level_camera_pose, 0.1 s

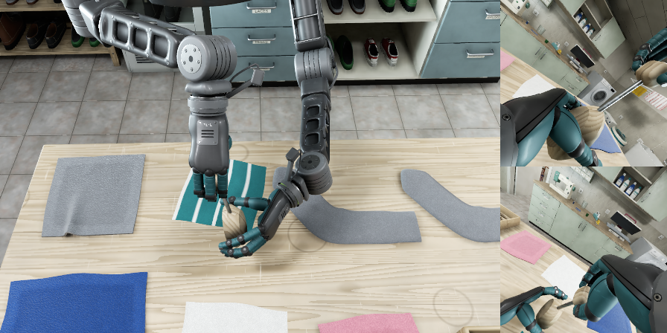R -66 651 445, 0 100 0, -3 0 -100, 31, tips 15 22 125, 21 68 125, 4 68 125, -13 66 121. L -66 806 446, -98 19 -3, -3 0 100, 93, tips 15 8 124, 21 -100 125, 4 -101 125, -12 -102 122. Base. Camera 932, -2 80 59, 100 2 0
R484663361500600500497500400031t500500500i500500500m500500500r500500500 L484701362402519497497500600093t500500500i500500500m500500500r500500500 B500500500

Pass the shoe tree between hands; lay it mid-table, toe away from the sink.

R484663361500600500497500400016t501517496i500491498m500495498r500499500 L484701362402519497497500600083t500495500i500505500m500505500r500505500
